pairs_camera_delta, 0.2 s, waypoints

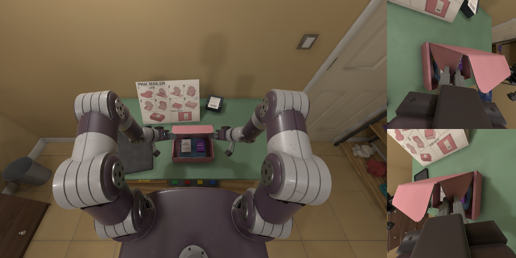R 104 41 806, -59 8 80, 80 14 58, 13. L -114 42 803, 58 8 81, 81 -15 -57, 13. Base. Head 0 54. Camera 1608, 0 -58 -81

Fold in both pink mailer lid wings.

R: position x=-1 y=+22 z=+6 rotation rx=+4.5 ry=-2.2 rz=+0.4 grip=-4 | L: position x=+1 y=+22 z=+5 rotation rx=+4.5 ry=+1.8 rz=-0.1 grip=-4
